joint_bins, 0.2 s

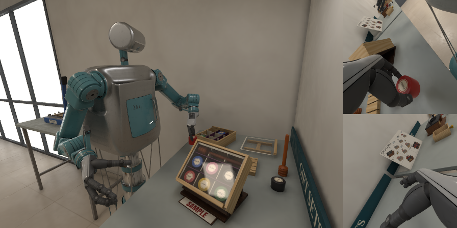R joints -34 3 34 142 32 -36 88, 349 -387 208, 90 41 -16, 36 -90 -27, 96, tips 15 -12 123, 21 106 124, 4 106 125. L joints 12 50 -25 134 60 -73 -25, 323 180 111, 8 7 -99, -30 95 4, 28, tips 15 -16 124, 15 -76 126, 6 -43 66. Torso joints 402. Base. Camera 694 -676 499, -49 83 -26, 87 49 -5

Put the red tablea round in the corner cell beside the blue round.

128 128 128 128 128 128 128 255 128 128 128 128 128 128 128 128 128 107 159 157 122 160 148 110 35 128 128 128 128 128 128 128 127 127 128 128 128 128
